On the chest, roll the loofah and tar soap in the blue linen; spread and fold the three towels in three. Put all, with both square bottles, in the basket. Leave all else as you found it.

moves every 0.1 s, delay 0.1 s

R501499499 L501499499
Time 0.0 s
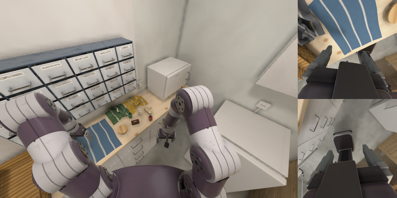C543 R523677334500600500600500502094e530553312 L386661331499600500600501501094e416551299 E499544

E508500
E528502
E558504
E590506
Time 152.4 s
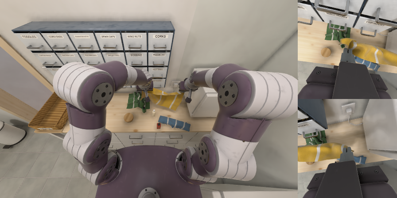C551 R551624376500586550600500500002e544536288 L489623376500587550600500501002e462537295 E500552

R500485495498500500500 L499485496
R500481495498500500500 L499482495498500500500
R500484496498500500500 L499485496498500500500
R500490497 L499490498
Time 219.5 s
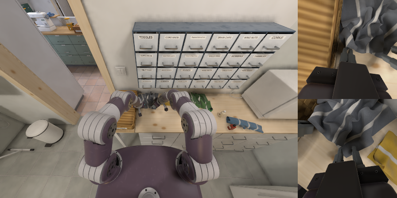C551 R507701396468591528565500576030e534598332 L474699393501590543600500499006e463592327 E500552

R500503501 L500505504
R500505501 L500507506
R500507501500500500500 L500508507
R500507500 L500507506
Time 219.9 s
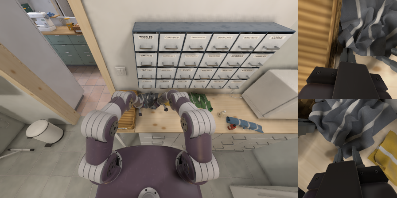C551 R507704396468591528565500576030e533600333 L474702396501591542600500499006e464595330 E500552

R500506499 L500505504
R500505499 L500506501
L500506502
hold
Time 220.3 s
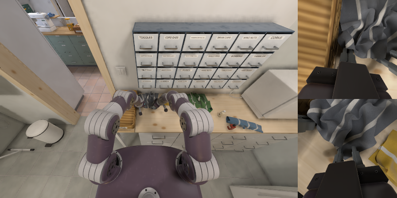C551 R507705397468591528565500576030e533602335 L474702398499591542600501499006e464596333 E500552

hold
hold
L501503502
L501502502
hold
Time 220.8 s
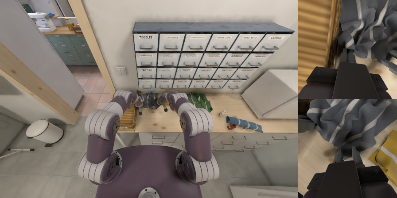C551 R507705397468591528565500576030e534602335 L474702398499591542600501499006e464595333 E500552

hold
R500502499500500500495 L500502501
hold
hold
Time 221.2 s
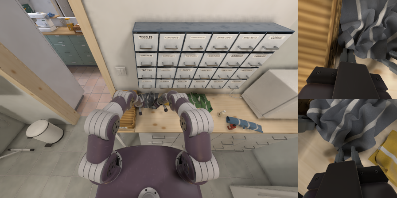C551 R507705397468591528565500576025e533602334 L474702398499591542600501499006e464596333 E500552

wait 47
R500502499499500500495
hold
hold
R499502498500500500497
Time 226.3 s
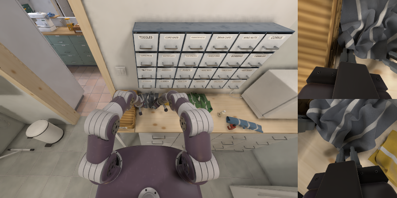C551 R507705397468591527565500576021e534602335 L474702398499591542600501500006e464596332 E500552

hold
hold
hold
R500502499500500500497
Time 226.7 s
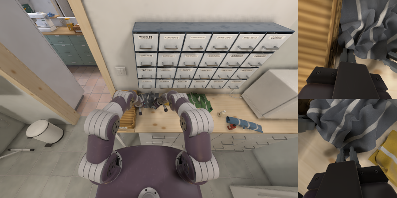C551 R507705397468591528565500576018e533602334 L474702398499591542600501500006e464596332 E500552

hold
hold
hold
R499502499499500500495
hold
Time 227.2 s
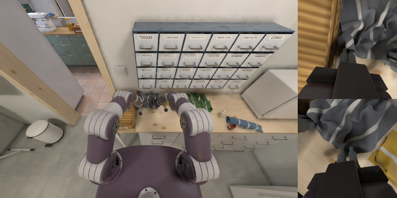C551 R507705397468590528565500576015e534602334 L474702398499591542600501499006e464596332 E500552

R500502498
hold
R499502499500500500497
hold
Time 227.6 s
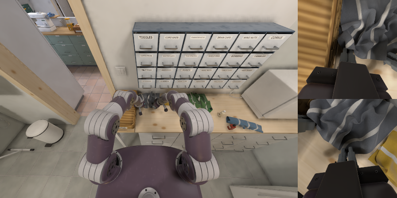C551 R507705397468591528565500576005e534602334 L474702398499591542600501499006e464596332 E500552

hold
hold
R500502498500500500497
hold
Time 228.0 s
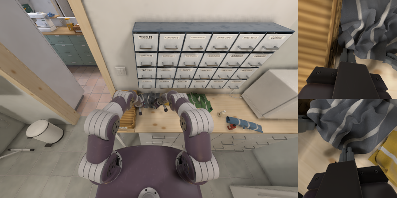C551 R507705397468591528565500576005e533602334 L474702398499591542600501499006e464596332 E500552

hold
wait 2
R500502499499500500504
hold
hold
